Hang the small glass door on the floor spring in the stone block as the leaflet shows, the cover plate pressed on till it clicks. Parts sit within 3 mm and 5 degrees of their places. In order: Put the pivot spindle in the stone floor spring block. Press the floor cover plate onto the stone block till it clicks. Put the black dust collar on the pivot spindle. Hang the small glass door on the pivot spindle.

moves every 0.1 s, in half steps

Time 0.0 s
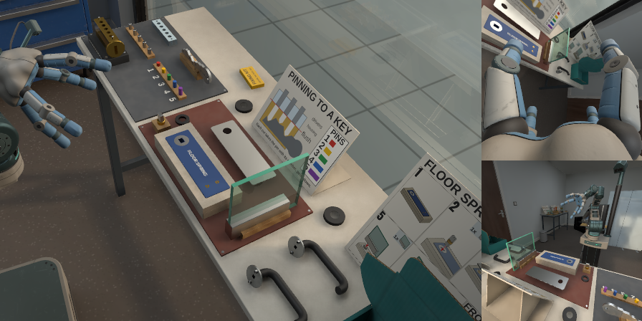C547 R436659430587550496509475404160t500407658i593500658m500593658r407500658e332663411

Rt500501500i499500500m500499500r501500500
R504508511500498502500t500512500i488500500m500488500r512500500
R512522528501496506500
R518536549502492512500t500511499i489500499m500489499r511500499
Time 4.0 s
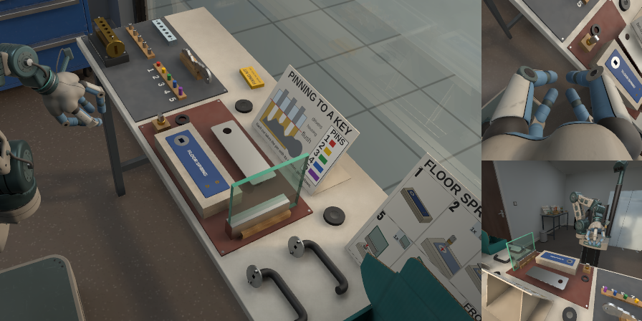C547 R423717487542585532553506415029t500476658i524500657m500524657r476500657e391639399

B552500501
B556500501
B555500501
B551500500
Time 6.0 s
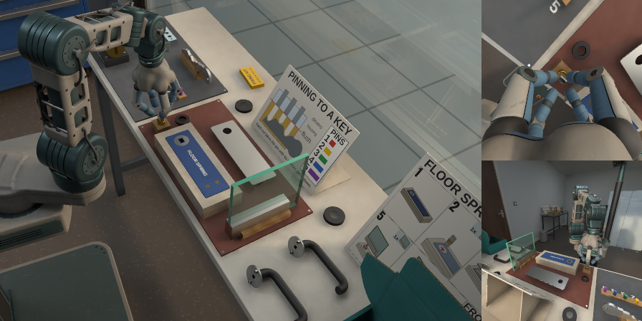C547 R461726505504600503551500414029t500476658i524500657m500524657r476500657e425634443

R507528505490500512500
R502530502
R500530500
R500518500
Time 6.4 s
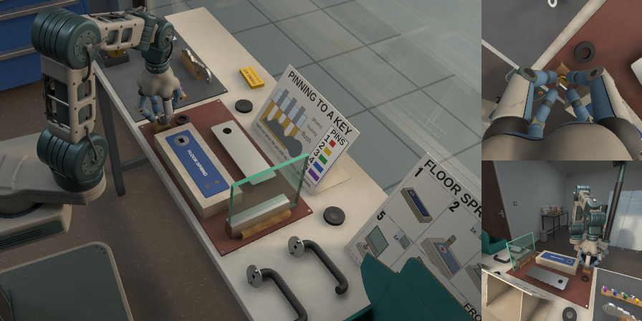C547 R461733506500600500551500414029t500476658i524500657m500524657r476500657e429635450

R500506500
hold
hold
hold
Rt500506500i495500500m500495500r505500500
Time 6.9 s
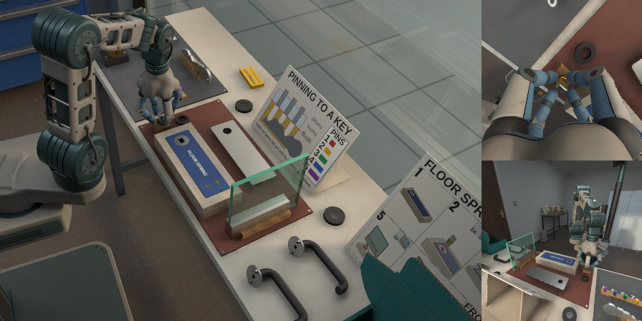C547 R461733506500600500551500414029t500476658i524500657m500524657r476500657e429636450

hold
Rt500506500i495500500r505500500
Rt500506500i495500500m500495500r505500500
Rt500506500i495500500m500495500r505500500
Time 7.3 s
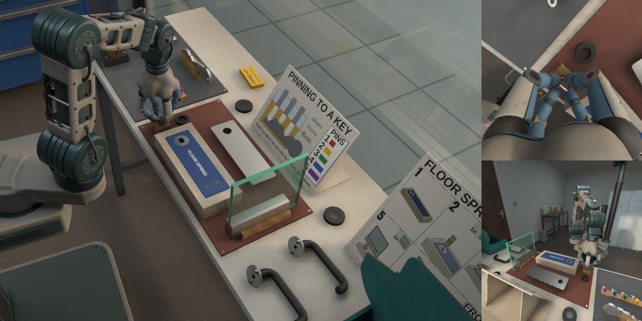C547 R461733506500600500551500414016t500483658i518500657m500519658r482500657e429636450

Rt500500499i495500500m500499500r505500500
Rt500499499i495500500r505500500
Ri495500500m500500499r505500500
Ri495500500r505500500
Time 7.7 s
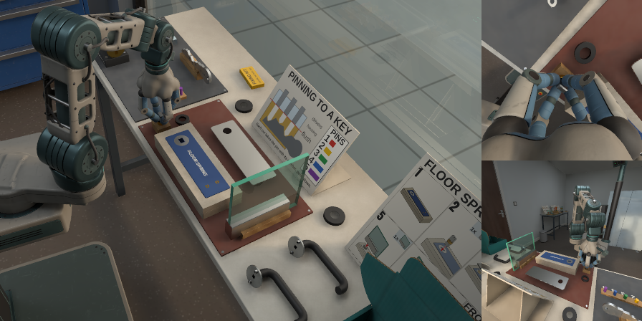C547 R461733506500600500551500414018t500482658i513500658m500519658r487500658e429636450

Rt500506498i494500497m500492497r506500497
Rt500513493i483500489m500481490r517500489
Rt500519489i473500481m500472483r527500481
R500490500t500519489i472500480m500471482r528500480
R500476500
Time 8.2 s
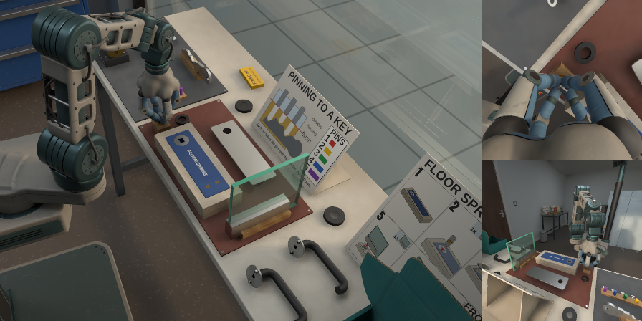C547 R461732506500600500551500414013t500485657i511500657m500517657r489500657e428635450

R500462500
R500456500
R503450495e498500480
R508444488
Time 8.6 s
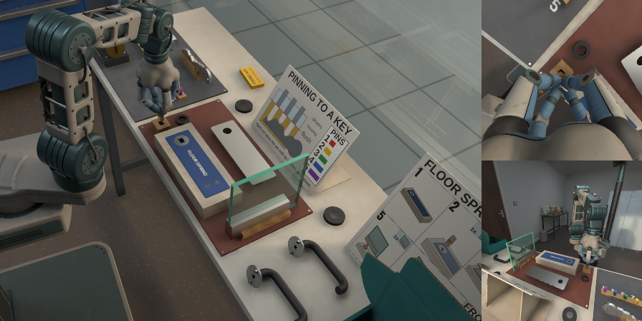C547 R461723506500600500551500414013t500485657i511500657m500516657r489500657e427635446

R520450469
R535472452
R546492436
R549500429
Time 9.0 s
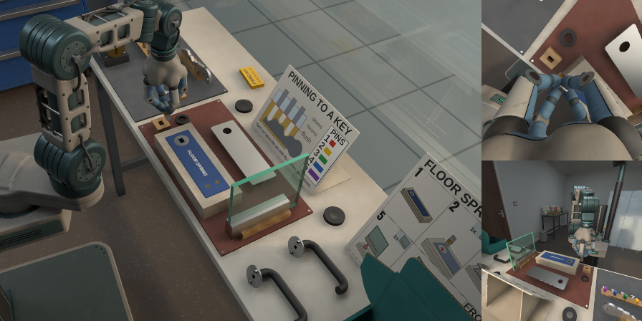C547 R468717496500600500551500414013t500485657i511500657m500516657r489500657e426635440

R544502436
R538504446
R529512460
R518520476
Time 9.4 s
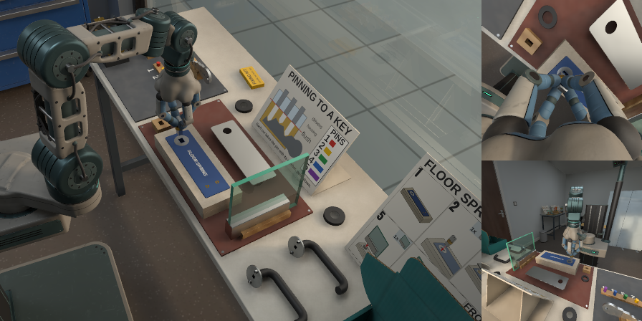C547 R476718485500600500551500414013t500485657i511500657m500516657r489500657e427635436

R508520490
R502510498
hold
hold
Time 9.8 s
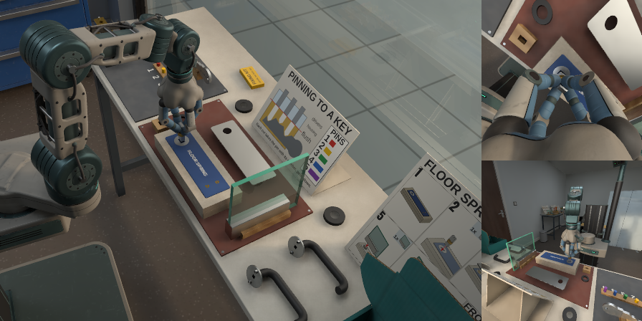C547 R477721483500600500551500414013t500485657i511500657m500516657r489500657e427635436

hold
R498502502498500500500
R498506502496500499500
R500510502
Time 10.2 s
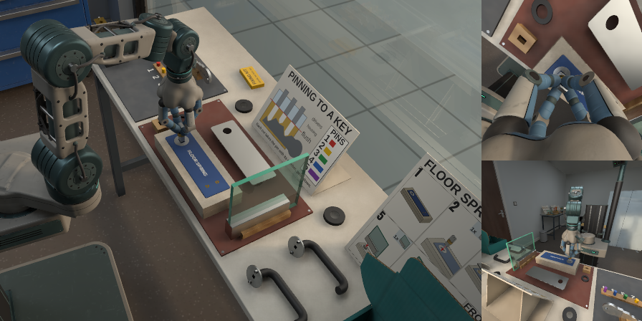C547 R477722484501600498551498414013t500485657i511500657m500516657r489500657e428635436

R500512500
R500514500
R500518500
R500520500
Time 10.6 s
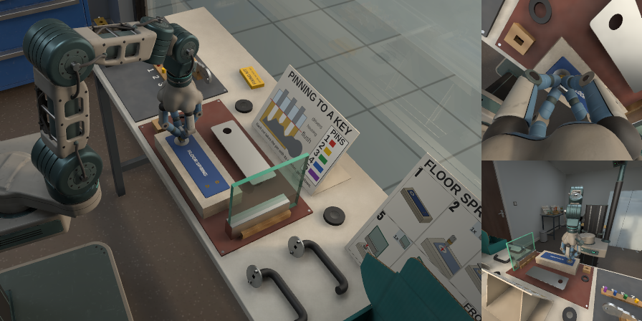C547 R477725484501600498551498414013t500485657i511500657m500516657r489500657e428635437

R500520500
R500512500
hold
Rt500517491i472500480r528500480
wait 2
Rt500509495i485500491m500485492r515500491
R500500500t500500499i501500500m500501500r499500500
Rt500498500i502500500m500502500r498500500
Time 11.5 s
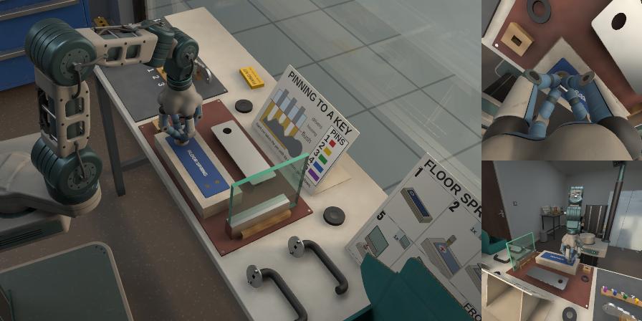C547 R477727484501600498551498414014t500484657i512500657m500517657r488500657e429635438

R500498500t500496500i504500500m500504500r496500500
R500494500t500490501i513500500m500510500r487500500
R500486500500498500500t500477500i527500499m500523499r474500499
R500474500500494500500t500471500i534500500m500531500r466500500
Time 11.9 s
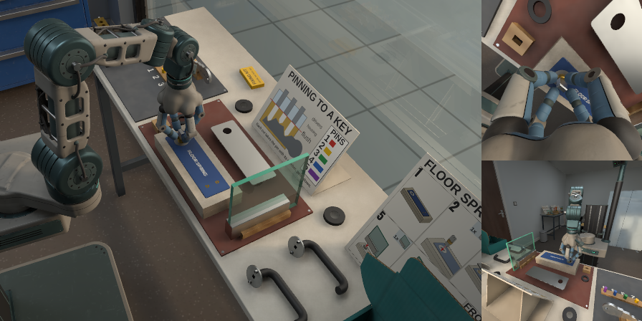C547 R477726484501600498552498414037t500472657i525500657m500528657r475500657e429635438

R502466500500486500500t500466500i537500500m500536500r463500500
R518466500500478502500m500524500
R538474499500470502500
R559492499500466502500
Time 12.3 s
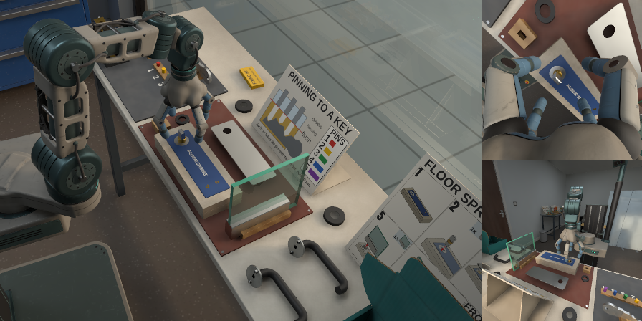C547 R481719484500600499564499423102t500439657i560500658m500560657r441500658e429635438

R571506498500466500500
R579514499500466500500
R579516499502466500500r499500500
R579516499502466500500
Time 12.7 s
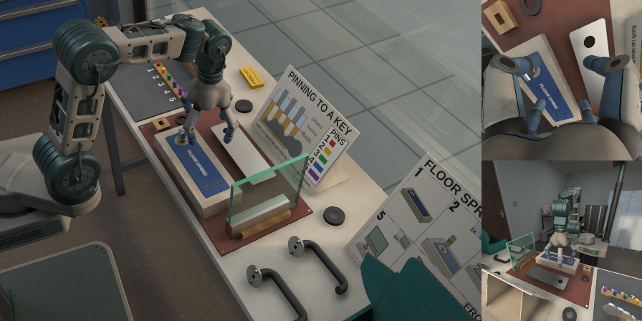C547 R497721483500600499582500442104t500438657i561500657m500562657r439500657e440639443

R579516499502466500500
R575522499500466498500
R569528499500466498500
R555528499502472498500
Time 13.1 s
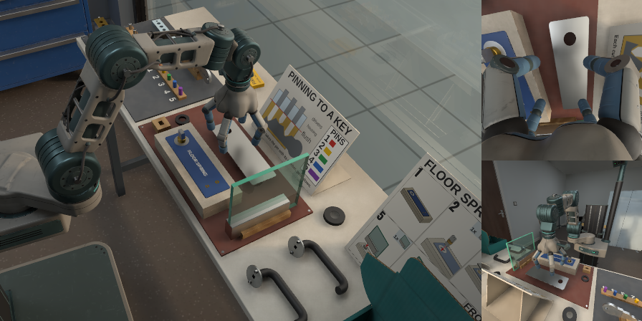C547 R513725483499600499594500465104t500438657i561500657m500562657r438500657e452645449

R538524499502480500500
R520514500
R506506501500496498500
hold
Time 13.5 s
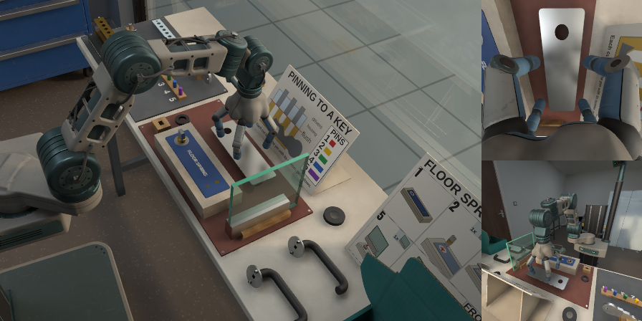C547 R518729483499600500597501474104t500438657i561500657m500562657r438500657e457648450

hold
hold
R500514500
R500530500
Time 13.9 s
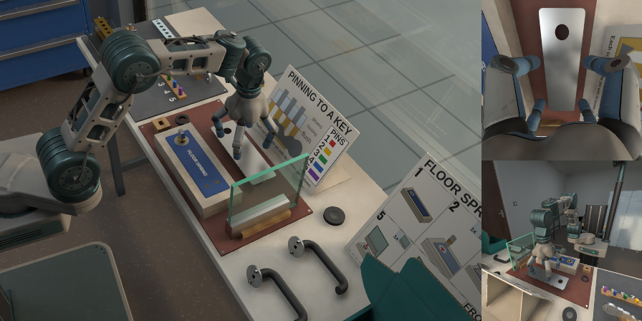C547 R518730483500600500597500474104t500438657i561500657m500562657r438500657e457648450

R502536500500502500500e507512496
R500530500
R500526498
R500524500
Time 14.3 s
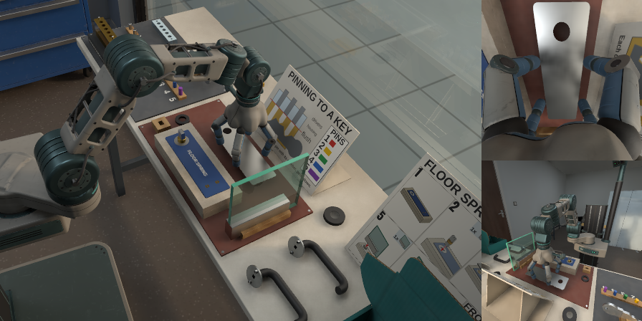C547 R518737483500600500596500473104t500438657i561500657m500562657r438500657e458650450

R500514500
hold
R500504498
hold
hold
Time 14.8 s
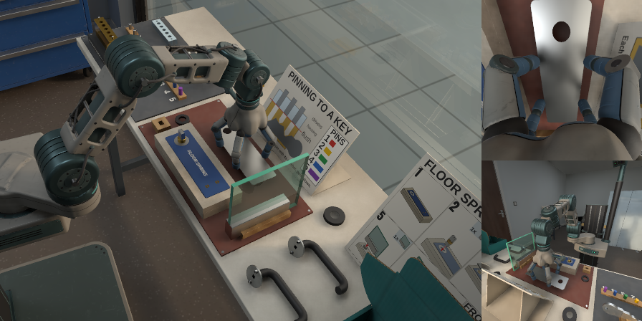C547 R518738483500600500596500473105t500438657i562500657m500562657r438500657e459650450

Rt500506500i490500500m500490500r509500500
hold
Rt500506500
Rt500507499i490500499m500490499r510500499
Rt500508499i489500499m500489499r512500499
Rt500509500i487500499m500488499r513500499
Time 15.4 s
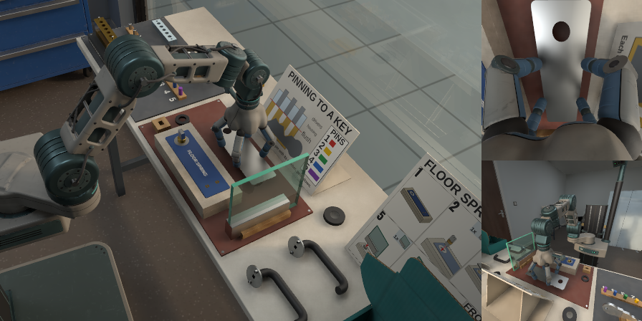C547 R519738483500600500596500473092t500444657i555500657m500555657r444500657e459650450

Rt500509500i487500499m500487499r513500499
R500506500t500510499i486500498m500486498r515500498
R500496500t500511499i485500498m500484498r516500498
R500482500i483500498m500483498r517500498
R500462500t500512498i482500497m500481497r519500497
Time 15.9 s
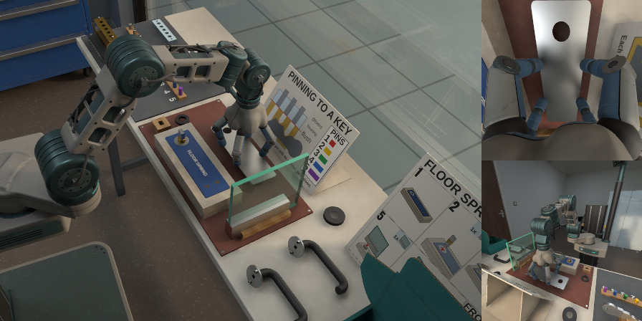C547 R519737483500600500596500473092t500444657i554500657m500555657r445500657e458650450

R498444498t500513498i481500497m500480497r520500497
R493432495500498500500t500514498i479500496m500479496r521500496
R482426489t500515498i478500496m500477496r523500496
R457438476t500516497i477500495m500476495r524500495
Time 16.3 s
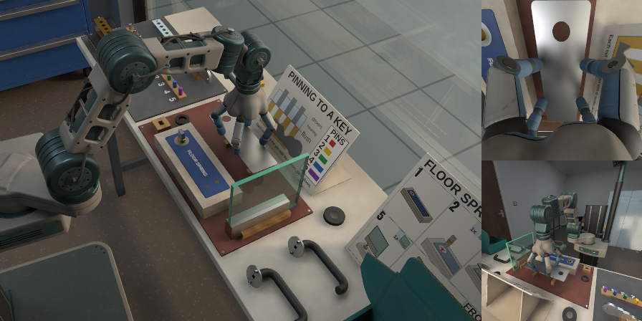C547 R517723482500600500597500474091t500444657i554500657m500555657r445500657e454646448

R431458461t500517497i475500495m500475495r525500495
R415476452t500518497i474500494m500473494r527500494
R412486448500498500500t500519497i473500494m500472494r528500494
R417494451i471500493m500471493r529500493
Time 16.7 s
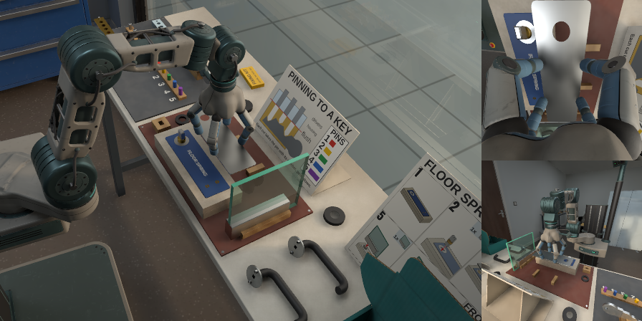C547 R501717473501600500597499475091t500444657i554500657m500555657r445500657e439638437

R424498456t500520496i470500493m500469493r531500493
R445508468t500521496i469500492m500468492r532500492
R466516482t500522496i467500492m500467492r533500492
R486514493t500523495i466500491m500466491r534500491
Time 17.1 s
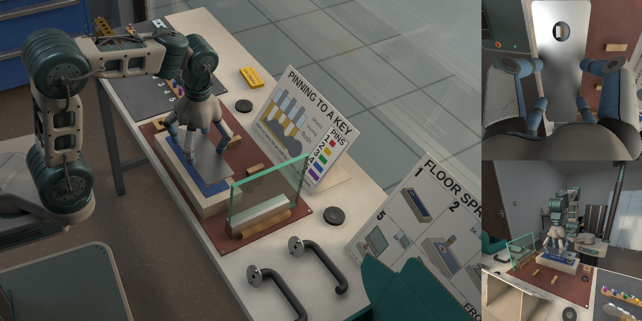C547 R489719465501600500597499475091t500444657i554500657m500555657r445500657e428635429

Rt500524495i465500490m500464490r536500490
hold
Rt500526494i463500489m500462489r538500489
Ri461500488m500461488r539500488
R500506500t500527494i460500488m500460488r541500488
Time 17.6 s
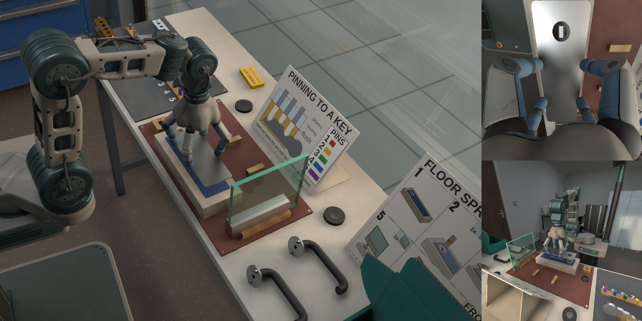C547 R488720465500600500597500475091t500444657i554500657m500555657r445500657e428635429

R500518502t500528493i459500487m500458487r542500487e509504496
R500528502t500529493i458500486m500457486r543500486
R500536498t500530492i457500485m500456485r544500485
R500534500t500531492i456500485m500455485r545500485
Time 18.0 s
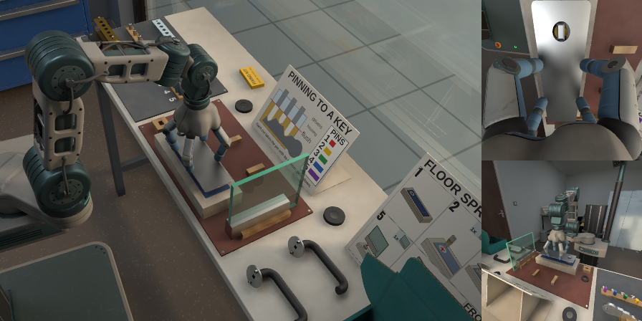C547 R488725465500600500597500475091t500444657i554500657m500555657r445500657e431636429

R500526500i454500484m500454484r546500484
R498518500t500532491i453500483m500453483r547500483
R498516500
R500516500
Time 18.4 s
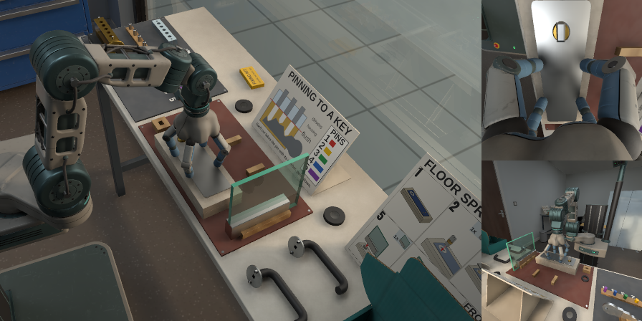C547 R488730465500600500597500475091t500444657i554500657m500555657r445500657e432636430

R500516500
R500522500
R500526500
R500528502
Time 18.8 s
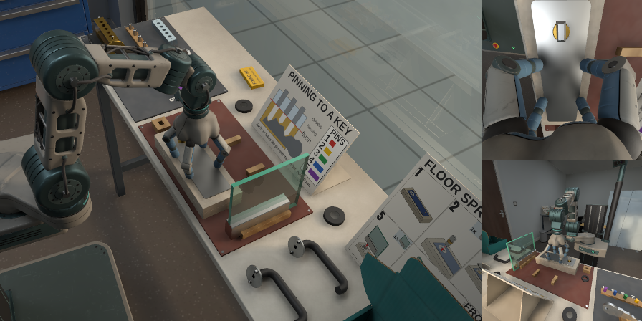C547 R488731465501600500597499475091t500444657i554500657m500555657r445500657e432636430

hold
R500524502
R500516500
R500506500
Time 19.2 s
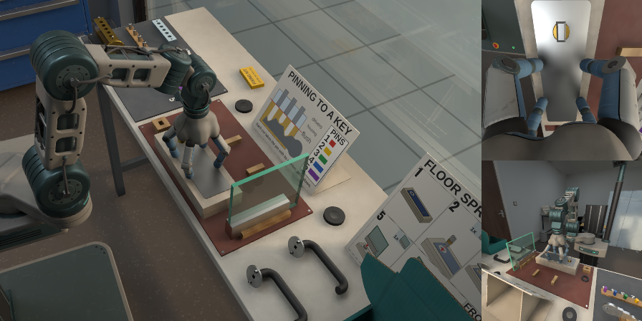C547 R488731465501600500597499475091t500444657i554500657m500555657r445500657e432636430

R500498500
R500492500
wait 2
R500494502
Rt500524495i465500490m500464490r536500490
Rt500506500i489500499m500488499r512500499
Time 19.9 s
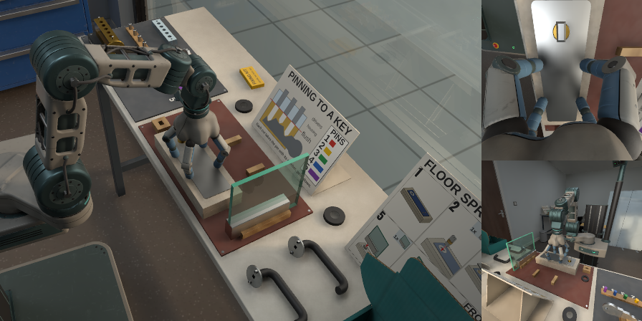C547 R488731465501600500597499475091t500444657i554500657m500555657r445500657e432636430

Rt500494501i507500500m500506500r494500500
Rt500492501i509500500m500509500r492500500
Rt500491500i511500500m500511500r490500500
Rt500496500i506500500m500506500r494500500
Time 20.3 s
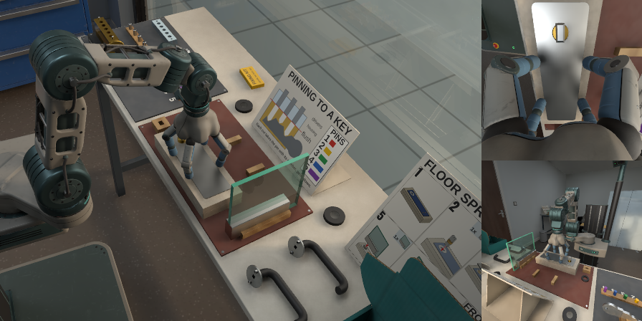C547 R488730465501600500597499475105t500437658i561500657m500562658r438500657e432636430

Ri502500500r498500500
Rt500501500m500499500
Rr501500500
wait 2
R500474500t500506500i494500500m500494500r506500500
R499452504t500512500i488500500m500488500r512500500
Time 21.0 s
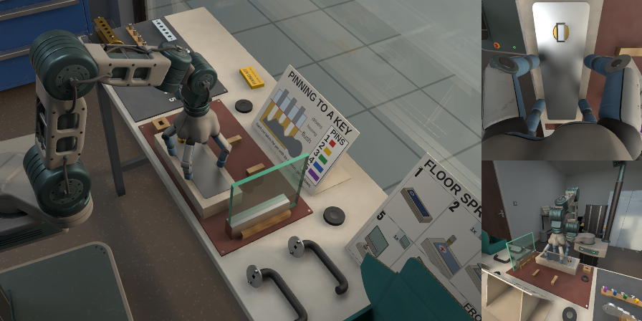C547 R488728465500600500597500475105t500438658i563500657m500562658r438500657e431636430

R493446526t500512500i488500500m500488500r512500500
R486456554t500512500i488500500m500488500r512500500
R481476581t500512500i488500500m500488500r512500500
R476494596t500512500i488500500m500488500r512500500
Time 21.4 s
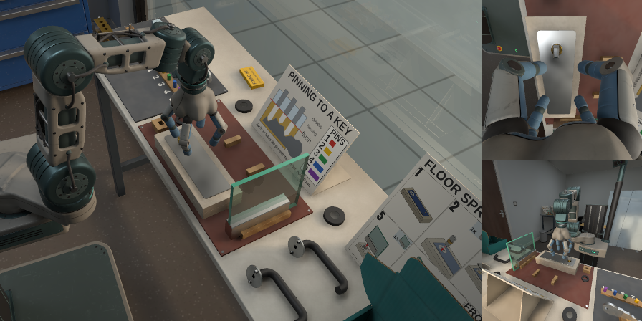C547 R486719475501600500597499475075t500454658i548500658m500548658r452500658e430636433

R474504603t500512500i488500500m500488500r512500500
R474504603t500512500i488500500m500487500r512500500
R475504603t500512500i488500500m500487500r512500500
R475508601t500506500i488500500m500488500r512500500
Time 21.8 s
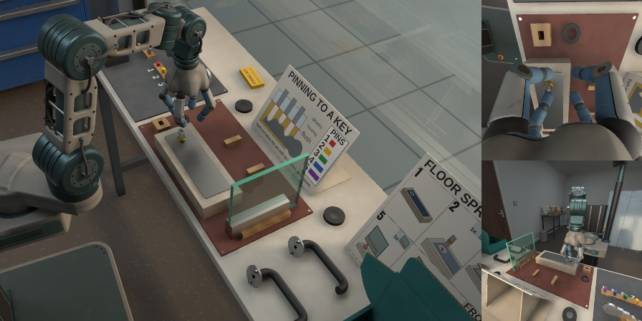C547 R480720497500600499597500475044t500469658i534500658m500533658r466500658e433637446

R477524590t500506500i494500500m500494500r506500500
R482538573t500501500m500499500
R487542549t500507498i492500497m500492497r508500497
R492538530502498500500t500501500i499500500m500498500r501500500
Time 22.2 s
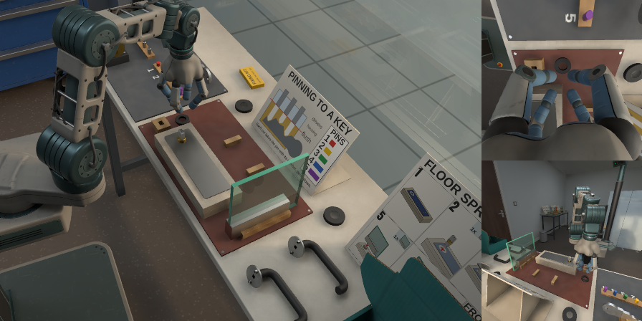C547 R476726513500600499597500475032t500475657i526500657m500526657r474500657e436639457

R496522513t500505498i493500497m500492497r507500497
R499508504t500498501i501500501m500502501r498500501
hold
hold
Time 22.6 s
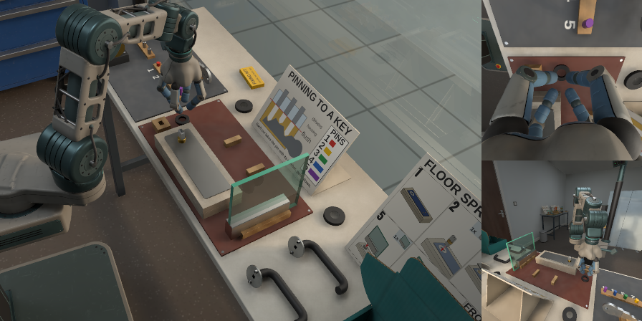C547 R475729515500600500597500476029t500475657i524500657m500524657r476500657e437639459

Rr499500501
R500510498
R500530498e511510502
R500542500
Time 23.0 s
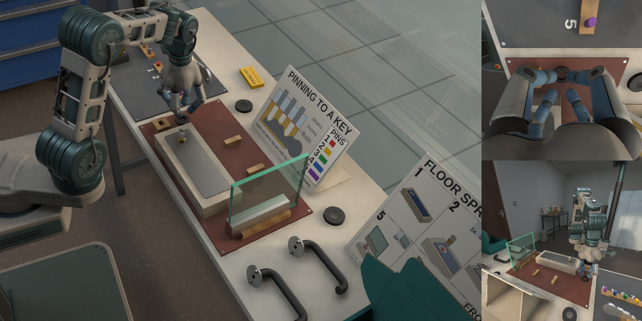C547 R475733515500600500597500476031t500475658i525500657m500525657r475500658e438640459

R502540498
R500534500
R500532500
R500524500
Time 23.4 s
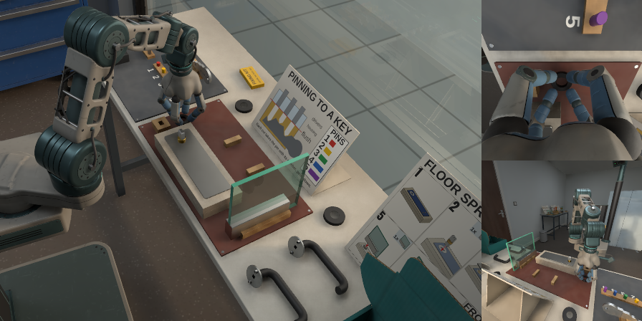C547 R475741515500600500597500476031t500475658i525500657m500525657r475500658e439642461

R500512500
hold
Ri501500500
hold
Rt500504498i495500498m500494498r506500497
Rt500506498i492500497m500492497r508500497
Rt500505498
hold
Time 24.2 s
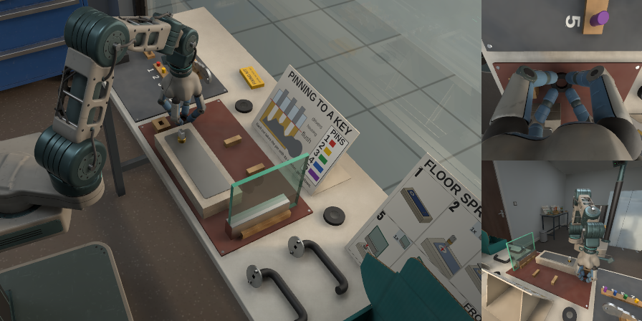C547 R475741515500600500597500476026t500477657i522500656m500522656r478500656e440642462

Rr507500497
Rt500503499i495500498m500495498r506500498
Rt500503499i493500497m500493497r507500497
hold
R500502500t500505498i491500496m500491496r509500496
R500494500i490500496m500490496r510500496
R500482500t500506498i489500495m500489495r512500495
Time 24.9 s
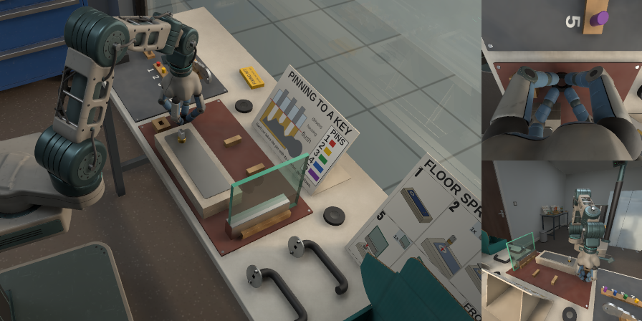C547 R475740515500600500597500476022t500480656i520500655m500520656r480500656e439642461

R500470500t500507497i487500494m500488494r513500494
R500458500t500508496i486500493m500486493r514500493
R500442500i485500493r515500493
R501432494t500509496i484500492m500484492r516500492
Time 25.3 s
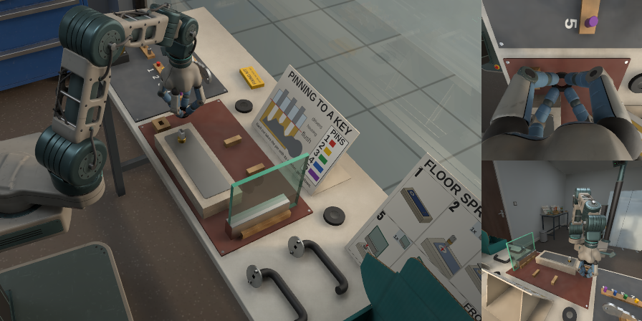C547 R475732515500600500597500476021t500480656i520500656m500520656r480500656e437640459

R501428485t500510495i483500491m500483491r517500491
R501436465498500502500i482500490m500482490r518500490
R504450438t500512494i481500489m500481489r519500489
R506466415i480500489m500480489r521500489
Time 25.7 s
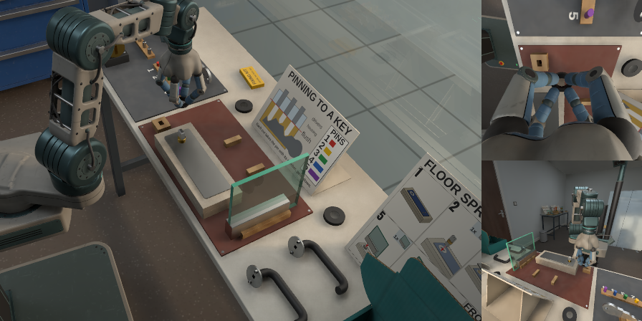C547 R476718507500600500597500476021t500480656i520500656m500520656r480500656e434637451

R506480405t500513493i478500488m500479488r522500488
R504490409t500514493i477500487m500478487r523500487
R504498420t500515492m500477486r524500486
R504506438i475500486m500475486r525500485
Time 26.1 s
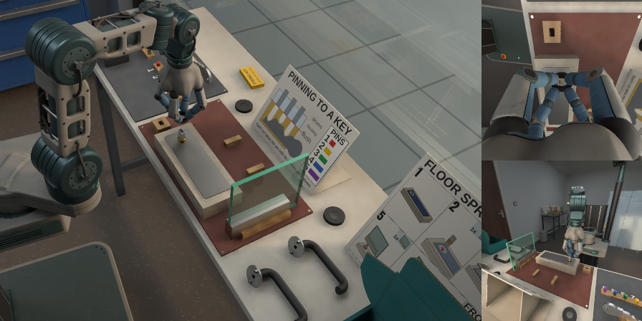C547 R477716488500600500597500476021t500480656i520500656m500520656r480500656e428635437

R503516463t500516491i474500484m500474484r526500484
R501518484
R499512496t500517491i472500483m500472483r528500483
Rt500518490i471500482m500471482r529500482
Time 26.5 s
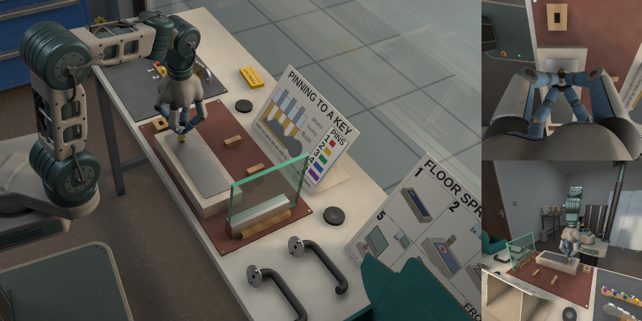C547 R477718483500600500597500476021t500480656i520500656m500520656r480500656e428635435

R500500500t500519489i470500481m500471481r530500481
Ri469500480m500470480r531500480
hold
R500506500
R500514500
R500522500
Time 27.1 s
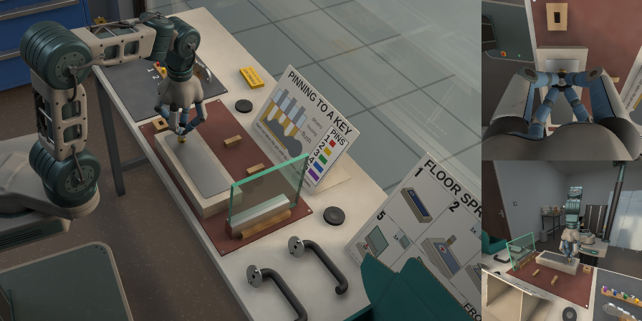C547 R477720483500600500597500476021t500480656i520500656m500520656r480500656e428635435

R500526500
R500526500
R500524500
R500520498
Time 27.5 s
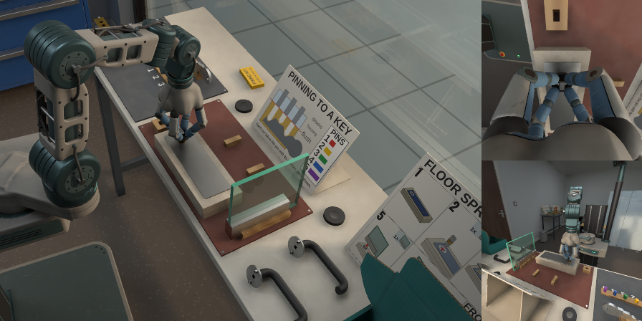C547 R477725483499600500597500476021t500480656i520500656m500520656r480500656e429635436

R500516500
R500514500
R500514500
hold
